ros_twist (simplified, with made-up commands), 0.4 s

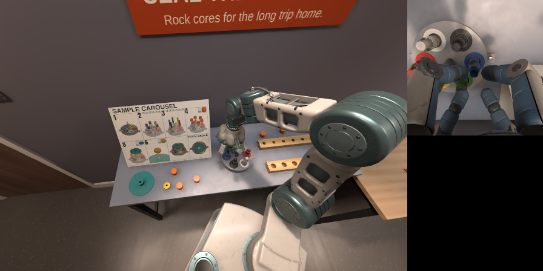R 364 284 111, 0 0 -100, 13 99 0, 33, tips 0 -27 157, 26 0 157, 0 26 157, -28 0 157. Base. Head 31 55. Camera 1 199 715, 49 29 -82, 51 -86 0

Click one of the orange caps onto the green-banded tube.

twist: {linear: {x: 0.155, y: 0.076, z: 0.004}, angular: {x: -0.05, y: 0.07, z: 0.00}}
gripper: {position: 0.036}
thumb: {thumb_x: 0.000, thumb_y: 0.000, thumb_z: 0.000}
index: {index_x: 0.000, index_y: 0.000, index_z: 0.000}
middle: {middle_x: 0.000, middle_y: 0.000, middle_z: 0.000}
ring: {ring_x: 0.000, ring_y: 0.000, ring_z: 0.000}
cmd_vel: {linear: {x: 0.000, y: 0.000}, angular: {z: 0.000}}
head: {pan: 0.00, tilt: 0.00}
